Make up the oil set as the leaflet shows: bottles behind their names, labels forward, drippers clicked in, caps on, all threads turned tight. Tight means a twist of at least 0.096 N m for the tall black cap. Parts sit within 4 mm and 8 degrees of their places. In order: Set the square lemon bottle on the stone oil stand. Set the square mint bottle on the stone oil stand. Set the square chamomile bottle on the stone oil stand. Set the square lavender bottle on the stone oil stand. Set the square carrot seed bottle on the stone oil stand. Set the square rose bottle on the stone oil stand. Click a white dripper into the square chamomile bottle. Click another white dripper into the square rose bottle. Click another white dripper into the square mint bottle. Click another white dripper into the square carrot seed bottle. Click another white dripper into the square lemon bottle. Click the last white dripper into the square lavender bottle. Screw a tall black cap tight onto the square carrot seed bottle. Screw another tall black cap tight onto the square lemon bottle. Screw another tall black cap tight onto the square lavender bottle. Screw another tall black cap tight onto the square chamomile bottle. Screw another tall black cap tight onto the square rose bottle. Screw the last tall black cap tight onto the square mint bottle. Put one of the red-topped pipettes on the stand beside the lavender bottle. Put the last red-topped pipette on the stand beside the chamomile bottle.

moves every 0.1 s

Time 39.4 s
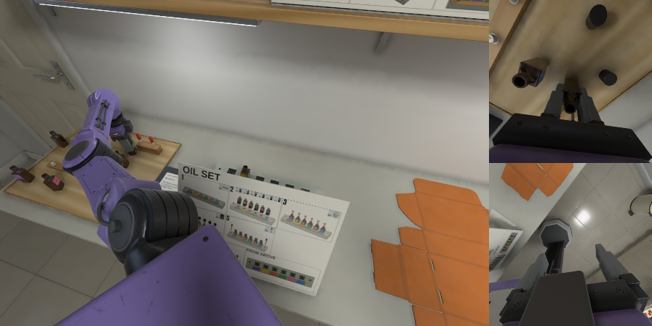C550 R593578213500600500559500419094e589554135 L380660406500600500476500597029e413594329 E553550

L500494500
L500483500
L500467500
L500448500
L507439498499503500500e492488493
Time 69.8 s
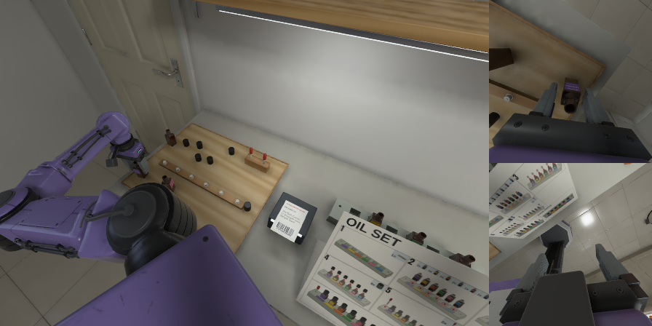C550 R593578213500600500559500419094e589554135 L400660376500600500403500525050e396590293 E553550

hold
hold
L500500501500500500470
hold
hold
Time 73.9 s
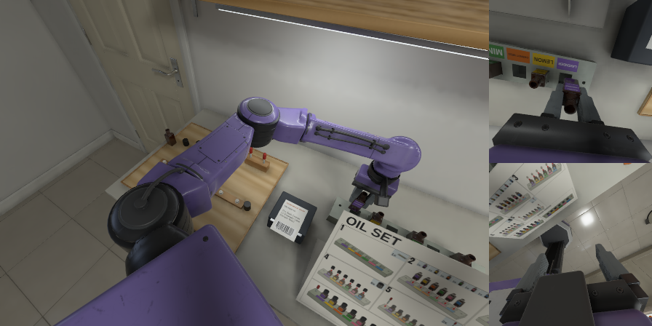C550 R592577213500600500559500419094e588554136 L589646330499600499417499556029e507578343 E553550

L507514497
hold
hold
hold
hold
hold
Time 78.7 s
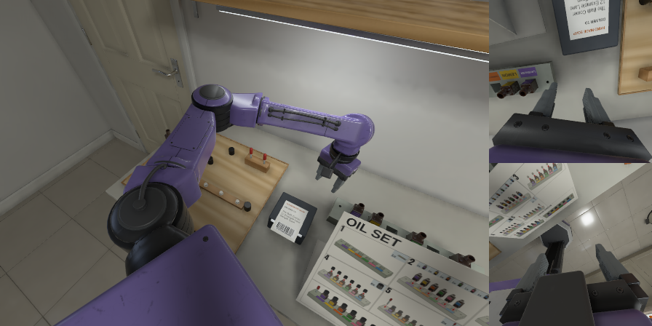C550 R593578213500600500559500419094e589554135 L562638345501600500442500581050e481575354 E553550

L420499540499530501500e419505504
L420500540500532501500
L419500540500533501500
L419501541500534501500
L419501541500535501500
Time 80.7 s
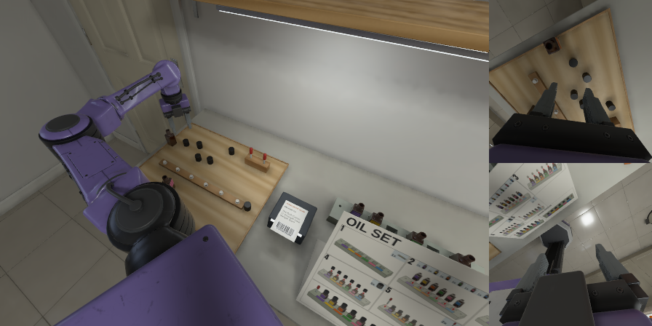C550 R593578213500600500559500419094e589554135 L436638411501600499593500537050e411578331 E553550

L436510533501519500500
L449514526501514501500
L468517517501509501500
L483517509
L494512504
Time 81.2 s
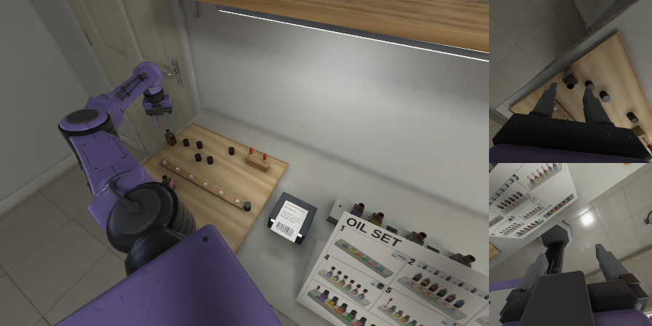C550 R593578213500600500559500419094e589554135 L420644419501600499598500521050e417578336 E553550

hold
L500502501
hold
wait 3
L501500499
hold
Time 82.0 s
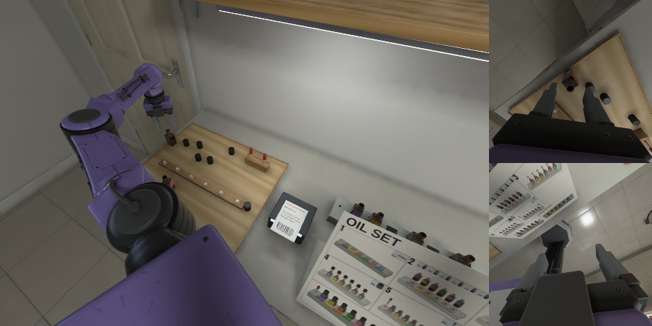C550 R593578213500600500559500419094e589554135 L420645420500600500598500521050e417578337 E553550

hold
hold
L500496500500493500500
L500492500500484500500
L500488500500468500500
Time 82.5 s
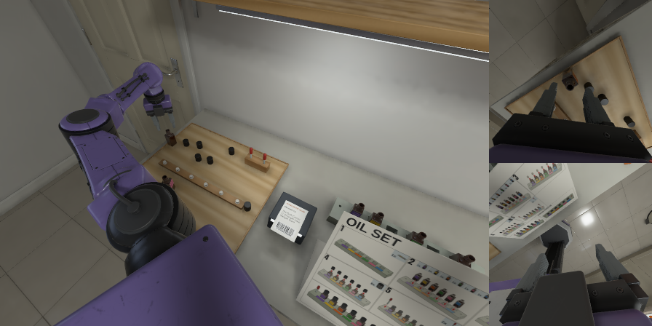C550 R593578213500600500559500419094e589554135 L420644420500600500595500531050e417578337 E553550

L500487499500455500500
L500487499500446500500
L500489500500444501500
L500491500500450501500
L500493500500457500500
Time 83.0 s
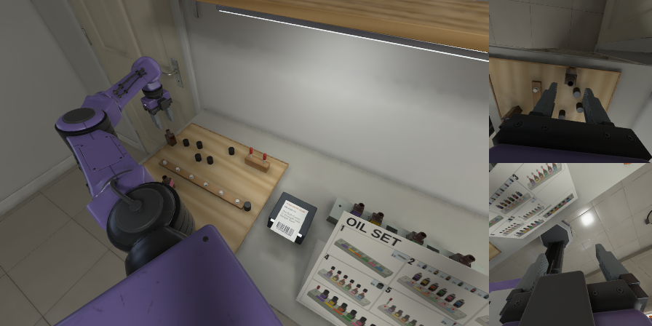C550 R593578213500600500559500419094e589554135 L420639420500600500553500585050e416577336 E553550

L500498500500462500500
L500502500500461500500
L499507500500453500500
L500509500500444500500
L500511500500437500500
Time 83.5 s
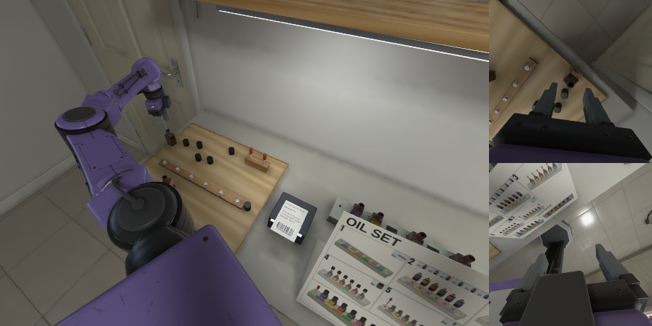C550 R593578213500600500559500419094e589554135 L419641420500600500492500600050e416577336 E553550

L500512500500432500500
L500514499500431500500
L500518499500434500500
L500530499500452500500
L500542500500472500500
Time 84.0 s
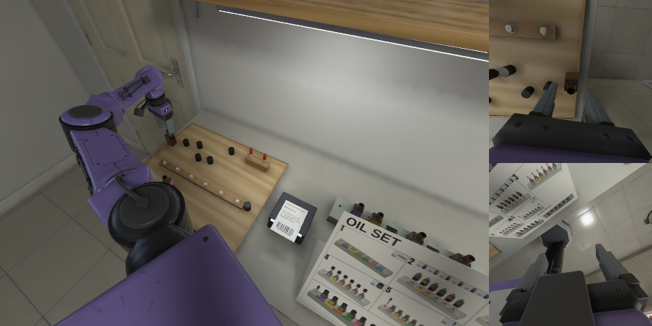C550 R593578213500600500559500419094e589554135 L420649420500600500420500560050e418576337 E553550

L499542500
L500534500
L499520500
hold
hold
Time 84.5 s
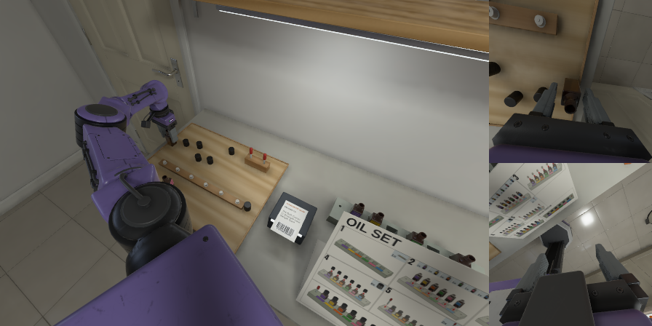C550 R593578213500600500559500419094e589554135 L419660420500600500417500555050e421578340 E553550

hold
hold
hold
L500500500500500500470
L500500500
hold
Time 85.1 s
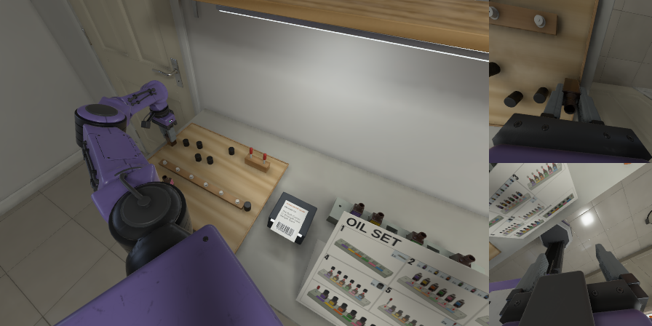C550 R593578213500600500559500419094e589554135 L419660420500600500417500555029e421578340 E553550

hold
L500495500
L501485500
L503470499500504500500
L507454497500512500500
L517441493500522500500
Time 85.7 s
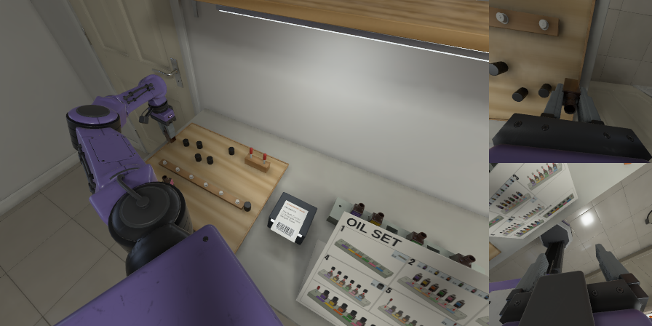C550 R593578213500600500559500419094e589554135 L420653419500600500419500558029e418577338 E553550

L529435488500531500500
L543439483500539500500
L556450478499545500500
L566464475499549500500
L573477472499551500500
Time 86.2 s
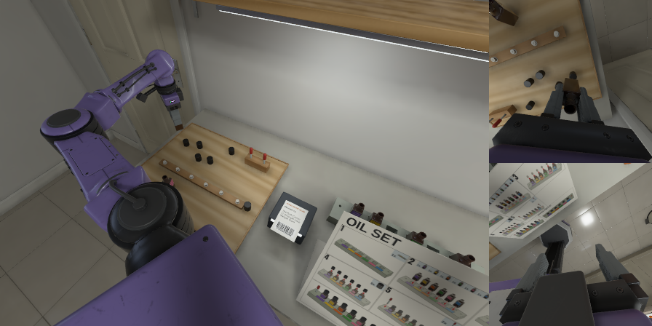C550 R593578213500600500559500419094e589554135 L437631413500600500459499591029e413576332 E553550

L577487471499552500500
L579494470499552500500
L579498469499550500500
L578500469499547500500
L572500471499541499500
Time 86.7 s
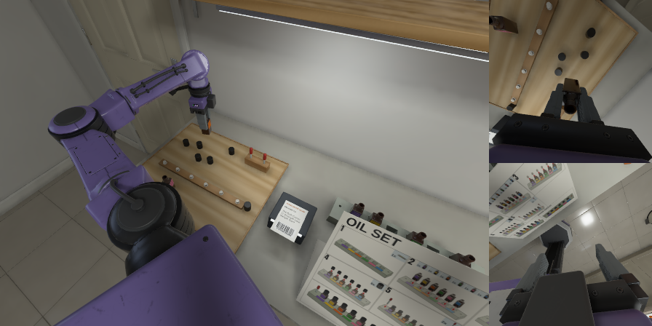C550 R593578213500600500559500419094e589554135 L467627401499600500527500596029e416576335 E553550

L563500475499533499500
L550500480499524499500
L537500485500516499500
L523500491500510499500
L512500495
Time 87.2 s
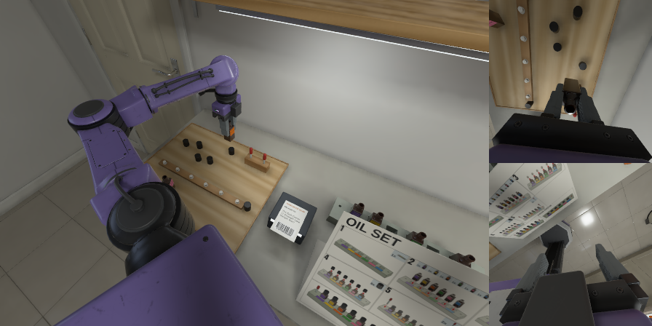C550 R593578213500600500559500419094e589554135 L487627393500600500557500582029e422576341 E553550

L505500498500502500500
hold
hold
hold
hold
B500500496
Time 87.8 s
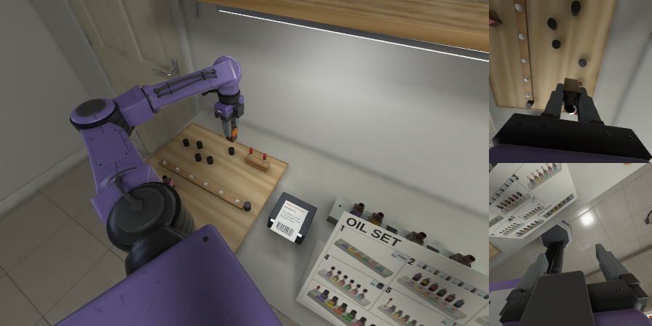C550 R593578213500600500559500419094e589554135 L488628393500600500559500581029e422575341 E553550

B500500489
B500500479
L501499499 B500500469
B500500461
R501500498 L502499499 B500500453
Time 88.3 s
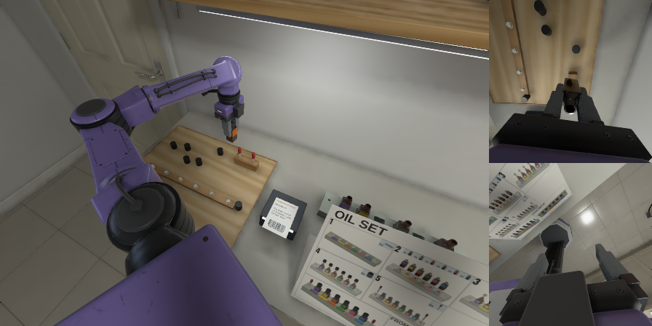C550 R593578213500600500559500419094e589554135 L489628393500600500559500581029e422575341 E553550

B500500446
B500500439
B500500433
L501499500 B500500428
R500500499 B500500423
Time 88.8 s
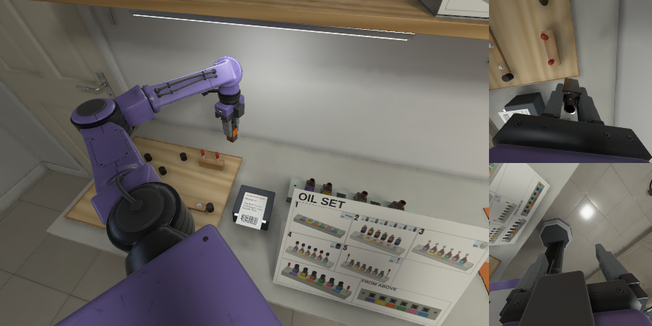C550 R593578213500600500559500419094e589554135 L489628393500600500559500581029e423575341 E553550

B500500420
B500500416
R499500499 B500500415
L500500499 B500500413
B500500413
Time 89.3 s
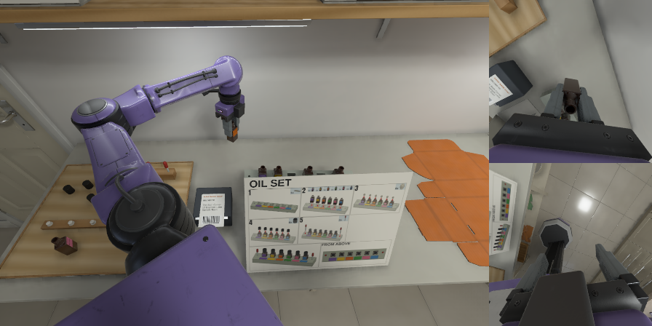C550 R592578213500600500559500419094e589554135 L489627393500600500559500581029e423575342 E553550

L500500499500501500500 B500500414
B500500416
B500500419
B500500422
B500500427
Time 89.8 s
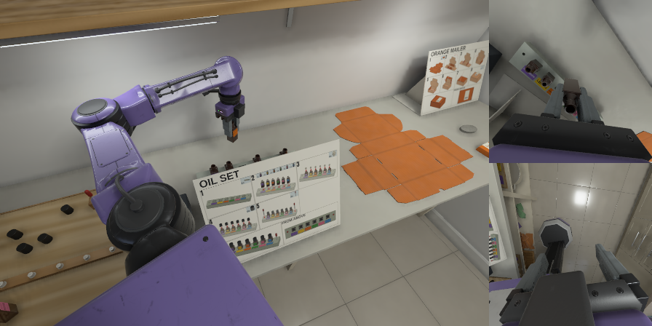C550 R592578213500600500559500419094e589554135 L489628393500600500559500580029e423575342 E553550

B500500433
R500500500 B500500439
L499499500 B500500446
B500500453
B500500461
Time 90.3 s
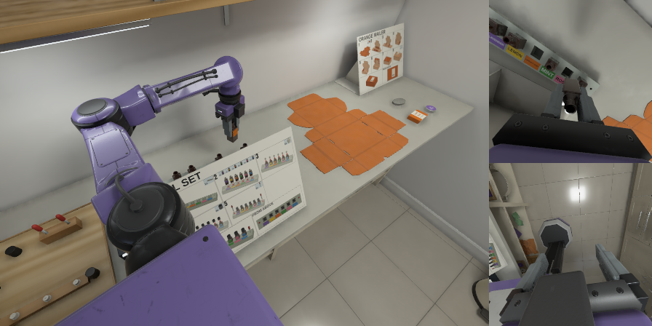C550 R592578213500600500559500419094e589554135 L489627393500600500559500580029e423575342 E553550

L499500500 B500500469
R500500501 B500500478
L498500500500499500500 B500500487
B502500495
B509500499
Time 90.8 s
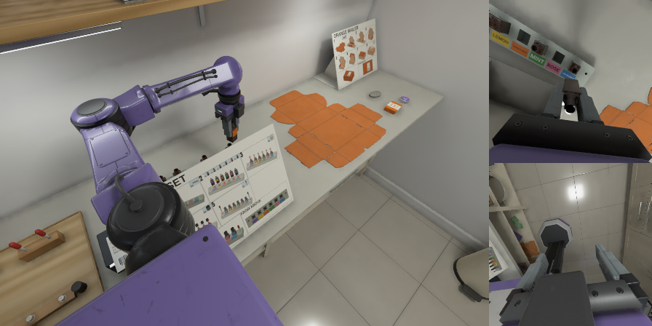C550 R593578213500600500559500419094e589554135 L489627393500600500559500581029e423576342 E553550

R500500501 B521500500
B534500500
L504502503 B546500501
B556500501
B563500500
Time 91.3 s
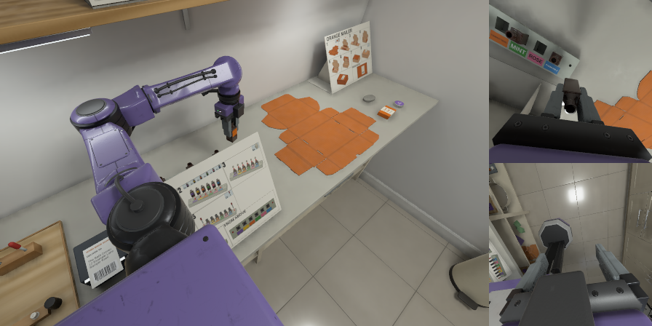C550 R593578213500600500559500419094e589554136 L489627393500600500559500581029e423576342 E553550

B566500500
B566500500
B563500500
B557500500
B548500500
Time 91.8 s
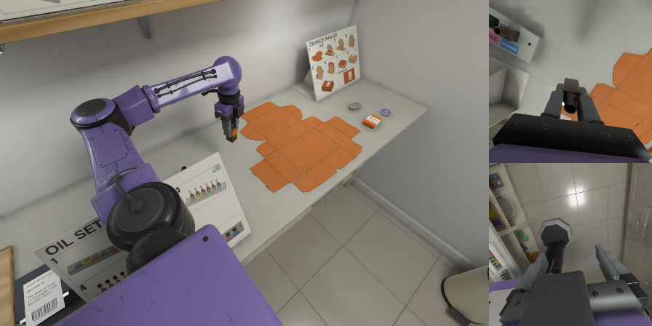C550 R592578213499600500559500419094e588554135 L488628393499600500559501581029e422575341 E553550

B537500500
B524500500
hold
B502500504
B499500513
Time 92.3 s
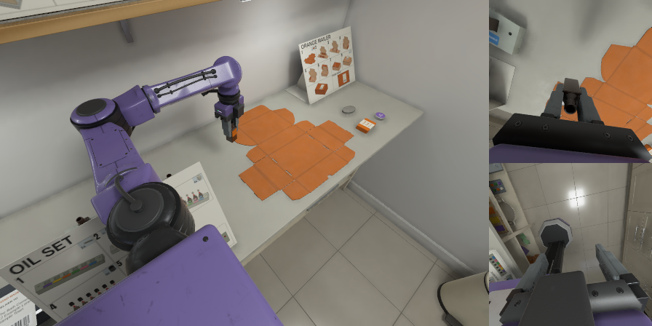C550 R592578213499600500559500419094e588554135 L488628393499600500559501581029e422575341 E553550

B499500524
R501500502 L500500501 B499500534
B500500542
L499500501 B500500551
L498499500 B500500558
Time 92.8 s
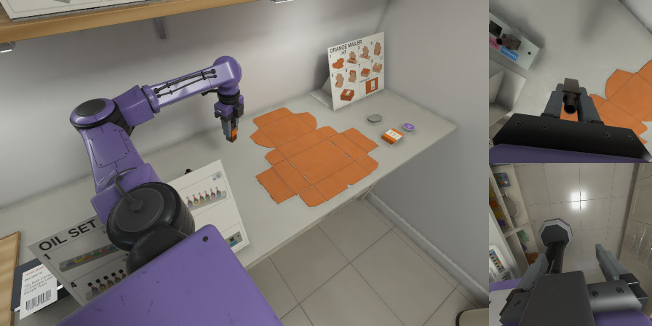C550 R592578213500600500559500419094e588554135 L488628393499600500559501581029e422575341 E553550

R499500500 B500500566
B500500571
L499500500 B500500577
B500500580
B500500583
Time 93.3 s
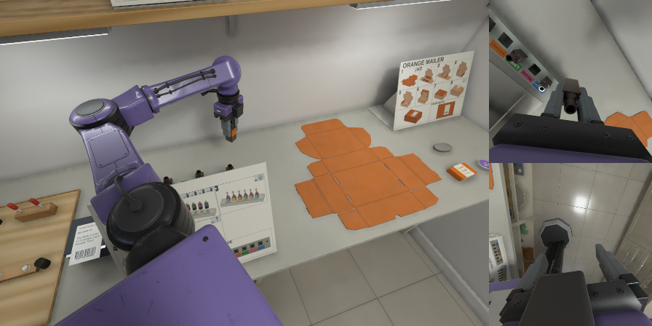C550 R593578213500600500559500419094e589554135 L488627393500600500559500581029e422576341 E553550

B500500585
B500500586
B500500585
B500500582
B500500580
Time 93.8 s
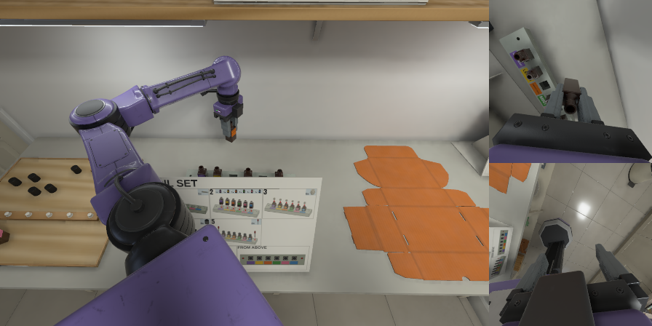C550 R593578213500600500559500419094e589554135 L488628393500600500559500581029e422576341 E553550

B500500576
B500500571
B500500564
B500500557
L501499499 B500500548
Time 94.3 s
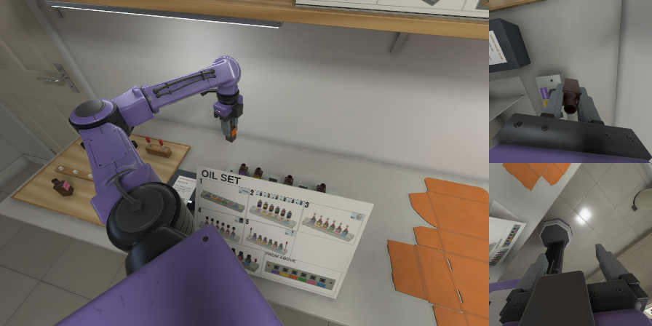C550 R593578213500600500559500419094e589554135 L488628393500600500559500581029e422576341 E553550

B500500540
R500500499 B500500531
L502499500 B500500522
R500500498 B500500511
L502500500
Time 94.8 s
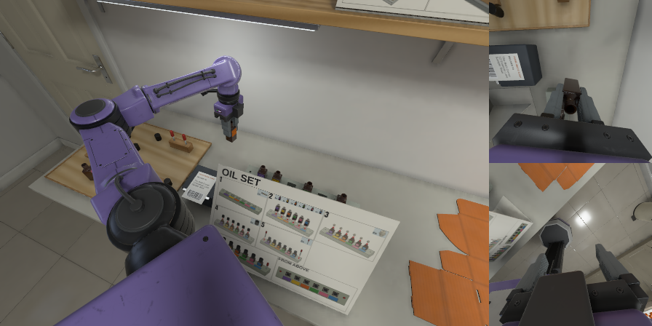C550 R593578213500600500559500419094e589554135 L488627393500600500559500581029e422576341 E553550

hold
hold
hold
hold
L507501495
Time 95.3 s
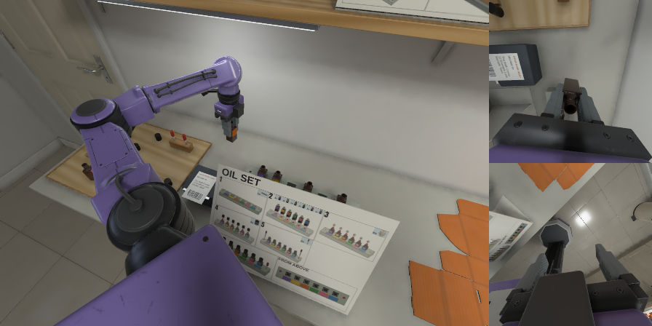C550 R593578213500600500559500419094e589554135 L488628393500600500559500581029e422575341 E553550

L517502488500501500500
L532504478500509500500
L545505470500519500500
L556506463500532500500
L563507458500542499500
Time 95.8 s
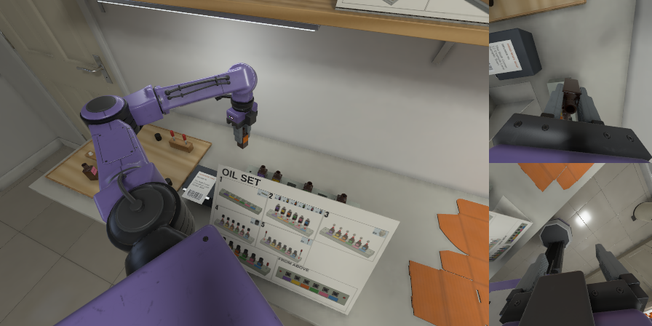C550 R593578213500600500559500419094e589554135 L501629384499600500571500570029e427575345 E553550

L566507456499550499500
L567507455499555499500
L567506455500557500500
L567508455500556499500e552501519
Re500500500 L561516459500551499500e552506515
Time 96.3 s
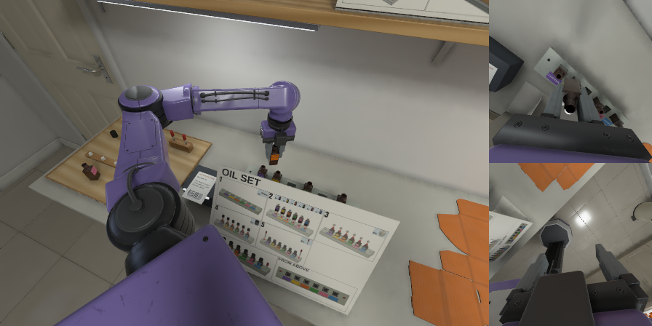C550 R593578213500600500559500419094e589554135 L527632367499600500600501504029e445574353 E553550

L552526464499544499500
L537536474499534499500
L523541484500524499500
L510538493500514499500
L503529498
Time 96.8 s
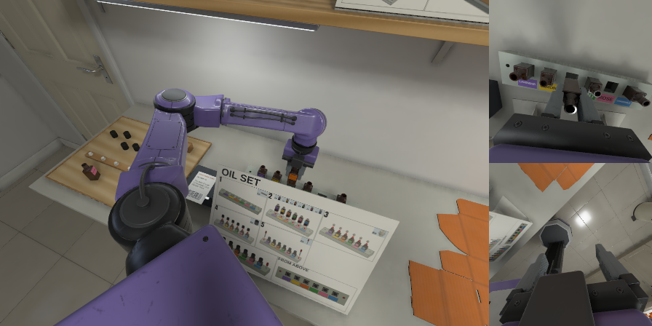C550 R592578213500600500559500419094e589554135 L542645356499600500591501459029e459578356 E553550

L500517500
L500508500
hold
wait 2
L499500500
L499502501
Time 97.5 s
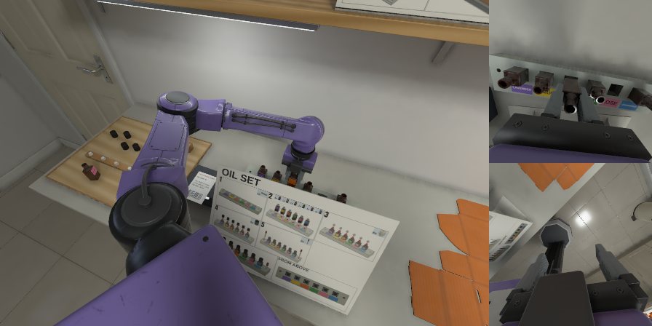C550 R593578213500600500559500419094e589554135 L542650356500600500590500457029e460580356 E553550

L499503501
L500505501
L500506500
L500507500
L500507500
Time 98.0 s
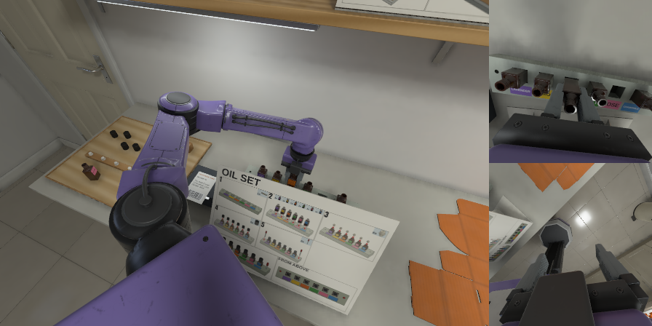C550 R593578213500600500559500419094e589554135 L542652356500600499590500457029e460580356 E553550

L500507500
L500508500
L500508500
L500507500
L500507500
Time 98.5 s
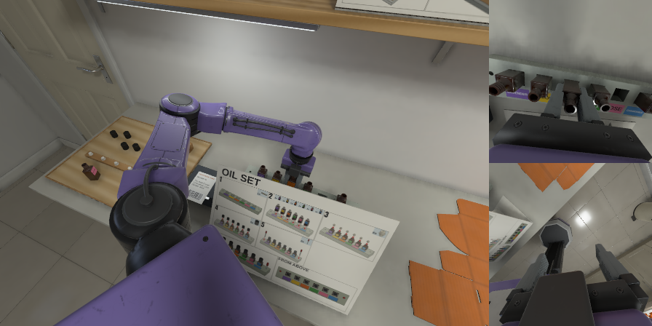C550 R593578213500600500559500419094e589554135 L542655357500600499590500457029e461581356 E553550

L500507500
L500507500
L500507500e500507499
L500507500e500507499
Le500504500
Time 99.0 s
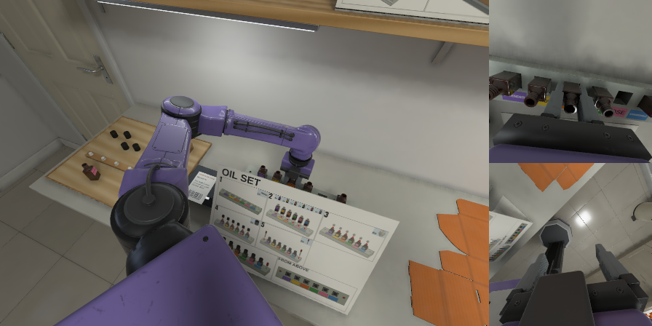C550 R593578213500600500559500419094e589554135 L542658357500600499590500457029e461583356 E553550

L500503500
hold
hold
hold
L500501500500500500510
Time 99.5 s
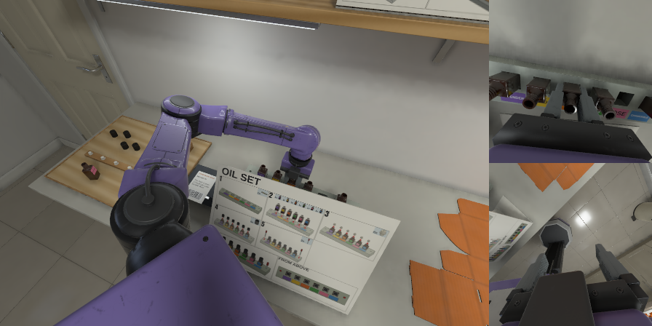C550 R593577213500600500559500419094e589554135 L542658357500600500590500457029e461582356 E553550

hold
hold
L500500500
L500498500
L500489500
L499477500
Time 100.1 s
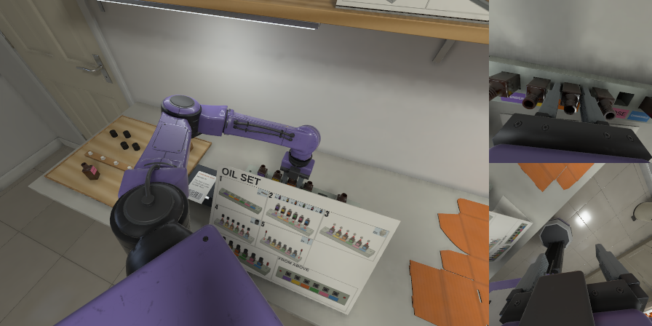C550 R593577213500600500559500419094e589554135 L542657357500600500590500457039e461582356 E553550

L493462501500498500500
L483453502500495500500
L463453506500490500500
L443460510500485500511
L426473516500481501500
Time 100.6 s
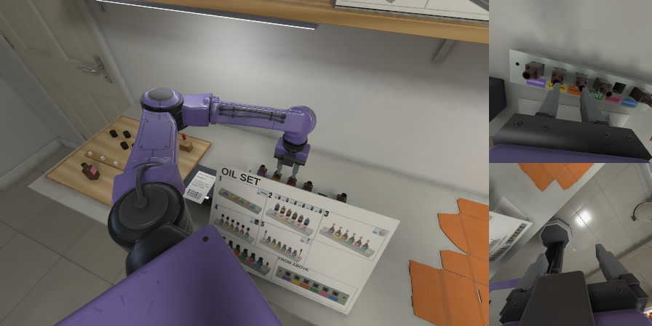C550 R592577213500600500559500419094e588554136 L533641358501600500594500465050e449576354 E553550

L417483520499478501500
L414492523499476501500e427498463
L414497525499474501500e432498459
L414499527500472501500e439496456
L414500528500471501500e447497455
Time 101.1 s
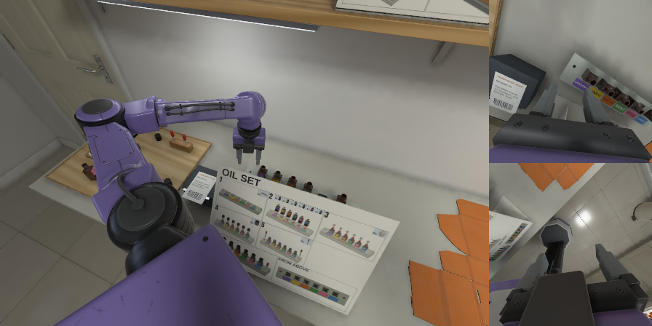C550 R593578213500600500559500419094e589554135 L501638368501600500600499497050e421576340 E553550

L413500529500470501500e454497454
L413500530500469501500e462497454
L413500530500469501500
L414501528500468501500
L413501526500468501500
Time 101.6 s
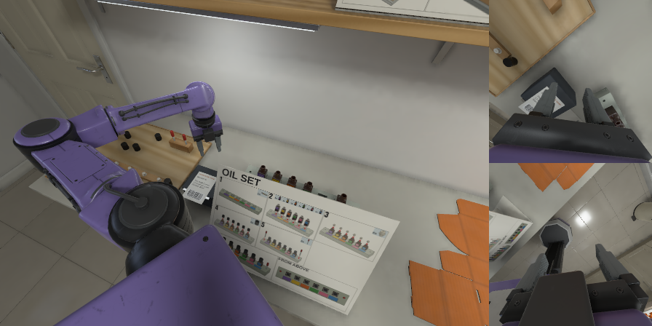C550 R593578213500600500559500419094e589554135 L467637380501600500592500538050e405575323 E553550

L413500524500468501500
L412500521500468501500
L412500518500468501500
L411500515500468501500
L411500511500468501500
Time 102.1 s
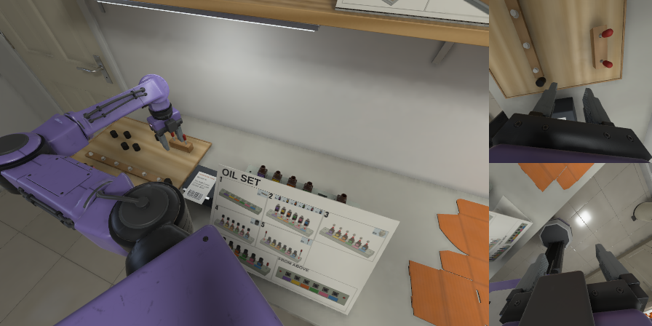C550 R593578213500600500559500419094e589554135 L432638389500600499567500574050e399574312 E553550

L410500506500469501500
L410500500500470501500
L410500494501471501500e494503485
L411499489501472501500
L412499483501473501500
